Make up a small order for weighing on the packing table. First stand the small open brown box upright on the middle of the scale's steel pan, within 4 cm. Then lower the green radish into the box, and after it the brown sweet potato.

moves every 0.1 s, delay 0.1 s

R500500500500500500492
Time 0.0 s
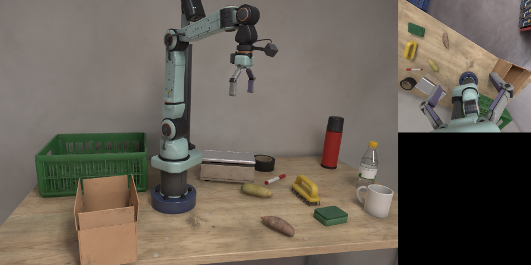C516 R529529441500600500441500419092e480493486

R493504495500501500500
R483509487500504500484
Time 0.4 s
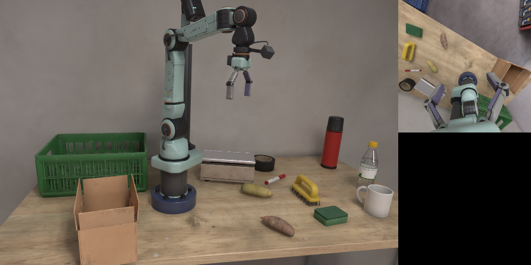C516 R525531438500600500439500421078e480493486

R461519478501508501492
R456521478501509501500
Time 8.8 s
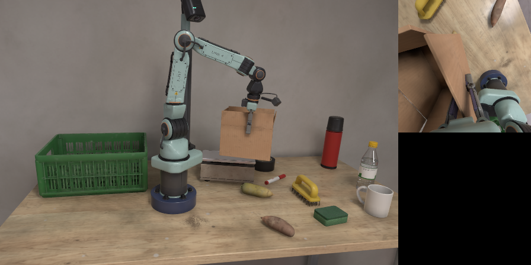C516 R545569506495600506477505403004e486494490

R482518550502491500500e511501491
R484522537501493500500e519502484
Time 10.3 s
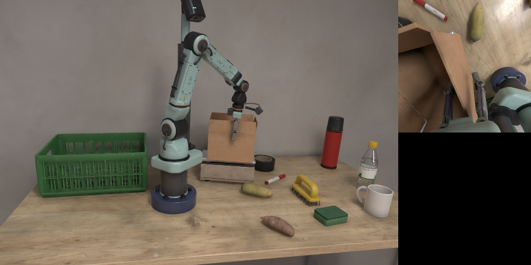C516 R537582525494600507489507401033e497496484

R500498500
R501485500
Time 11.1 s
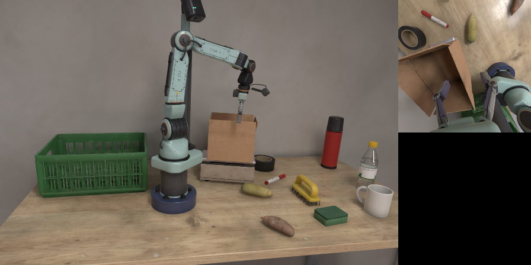C516 R542561519492599508482506402070e485494493

R539520453502513505500e541509463
R538544463501510504500
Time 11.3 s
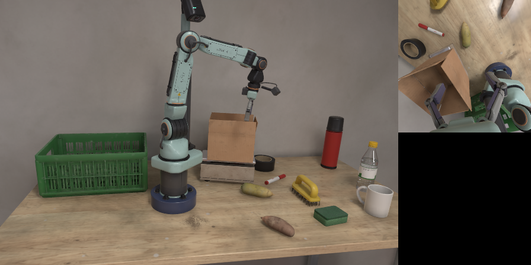C516 R549560510490599510472507404082e490494486

R535558472500507503500
R529568482500505502500
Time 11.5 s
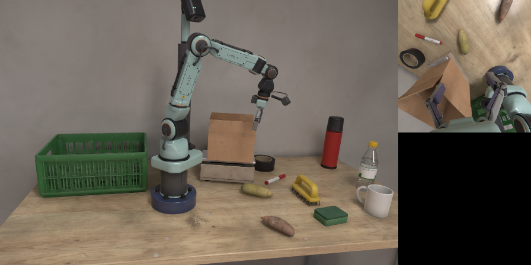C516 R556569504488599512467507406082e498496480

R524572489500503501500
R518573495500502500500
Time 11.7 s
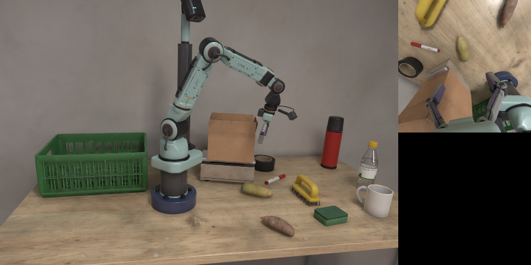C516 R562584501487598513463507407082e513503476

R514570498
R510563500
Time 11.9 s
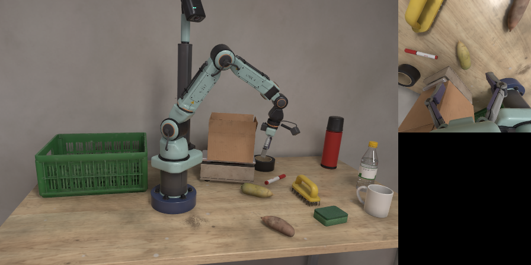C516 R565594501487598513463507407082e517505475

R507554502
R505544502500501500500
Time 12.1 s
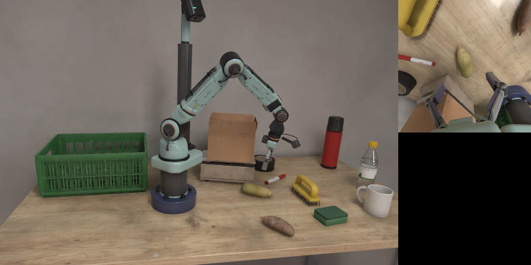C516 R566605501487598513463507407082e524511473

R504536502
R503523501
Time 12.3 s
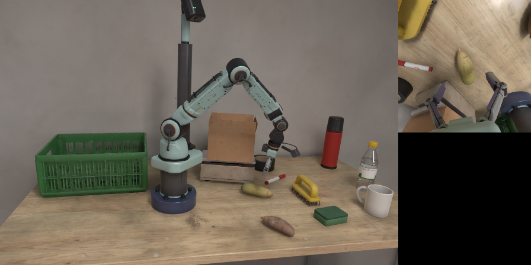C516 R567614501487598513462507408082e531517473

hold
hold
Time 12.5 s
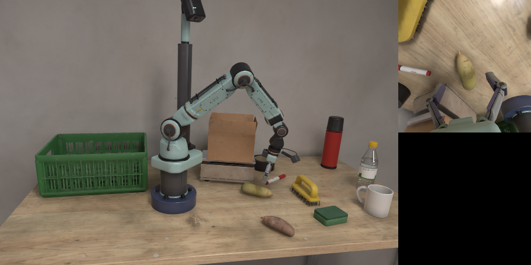C516 R568617501487598513462507408082e533519473

hold
R499513501502500499500
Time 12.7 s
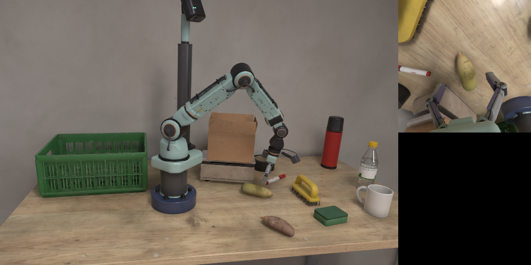C516 R568617501487598513462507408082e533519473

R498526502503500497500
R497535503503500497500
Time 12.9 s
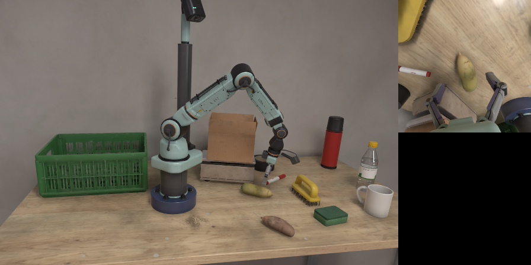C516 R568619502487598514462508408082e533519473

R497533504502500498500
R497528505
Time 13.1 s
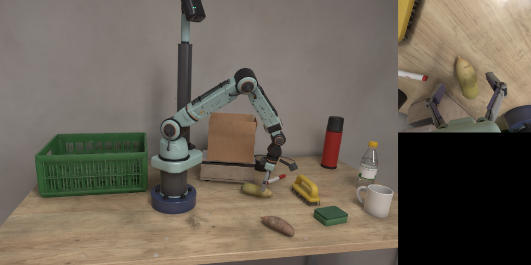C516 R567626502489598516462511408082e536523472

R497521504
R499513502
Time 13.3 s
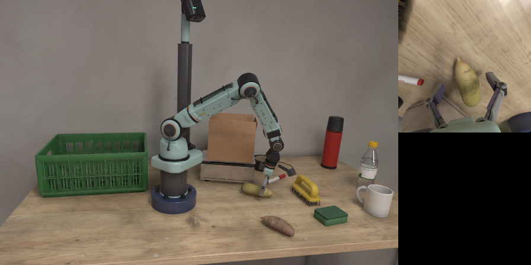C516 R566631503489598516462511408082e538526471

hold
R500501500
